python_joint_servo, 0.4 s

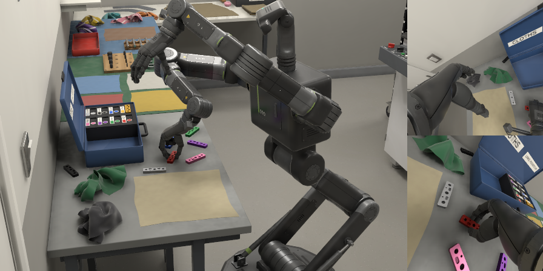R joints 104 37 -110 132 58 -101 133, 400 -171 865, 0 -1 -100, 78 -62 0, 17, tips 15 29 124, 23 62 125, 6 61 125, -10 40 62, -21 39 56. L joints 133 1 -83 66 87 -97 65, 499 -74 1227, 0 0 -100, -100 0 0, 96, tips 15 12 123, 21 -106 124, 4 -106 125, -13 -107 122, -28 -104 102. Torso joints 233. Base. Camera 1084 1467 1808, -40 -80 -44, -89 45 -1
right.servo_j([1.811, 0.651, -1.914, 2.299, 1.016, -1.760, 2.327])
right.gripper.move(0.017)
right.move_thumb(0.015, 0.029, 0.124)
right.move_index(0.023, 0.062, 0.125)
right.move_middle(0.006, 0.061, 0.125)
right.move_ring(-0.010, 0.040, 0.062)
right.move_little(-0.021, 0.039, 0.056)
left.servo_j([2.317, 0.010, -1.448, 1.150, 1.525, -1.685, 1.138])
left.gripper.move(0.096)
left.move_thumb(0.015, 0.012, 0.123)
left.move_index(0.021, -0.106, 0.124)
left.move_middle(0.004, -0.106, 0.125)
left.move_ring(-0.013, -0.107, 0.122)
left.move_little(-0.028, -0.104, 0.102)
torso.move(0.233)
base.move(0.000, 0.000, 0.000)

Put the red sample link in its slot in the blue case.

right.servo_j([1.818, 0.654, -1.907, 2.303, 1.026, -1.765, 2.324])
right.gripper.move(0.002)
right.move_thumb(0.017, 0.046, 0.119)
right.move_index(0.023, 0.055, 0.122)
right.move_middle(0.006, 0.052, 0.121)
right.move_ring(-0.010, 0.041, 0.058)
right.move_little(-0.021, 0.040, 0.053)
